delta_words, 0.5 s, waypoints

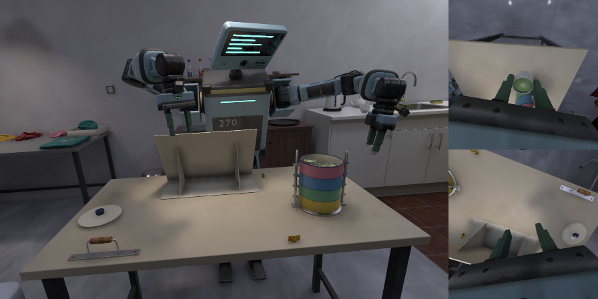R -150 154 756, 8 99 -11, -81 0 -58, 50. L 537 264 833, -14 99 1, -11 0 -99, 39. Base. Camera 1287, -1 29 96, 100 5 0

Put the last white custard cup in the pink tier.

R down 1 tipaway 0 L left 57 up 27 away 21 cw 47 close 4
